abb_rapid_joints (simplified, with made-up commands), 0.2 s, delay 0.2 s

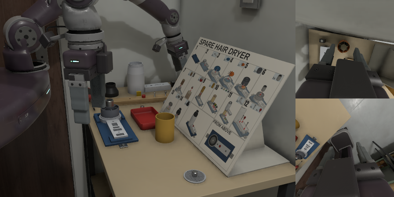R joints 1 -6 15 128 0 42 14, 316 -192 203, 1 0 -100, -25 -97 0, 71. L joints 28 53 8 61 5 41 -14, 592 453 104, 28 8 -96, 29 -96 0, 61. Torso joints 650. Base. Camera 411 -738 429, 3 93 -35, 100 -3 0
T_ROB_R: MoveAbsJ [0.7,-5.7,15.1,128.1,-0.1,42.1,14.2], v10, fine, tool0;
T_ROB_R: g_MoveTo 71.3;
T_ROB_L: MoveAbsJ [27.7,52.9,8.4,61.1,4.9,41.3,-14.2], v10, fine, tool0;
T_ROB_L: g_MoveTo 60.8;
Set_torso [650.3];
Set_base [0.0,0.0,0.0];

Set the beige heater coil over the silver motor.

T_ROB_L: MoveAbsJ [27.8,53.4,9.3,61.5,5.4,39.3,-14.8], v30, fine, tool0;
Set_base [0.0,-0.1,0.0];
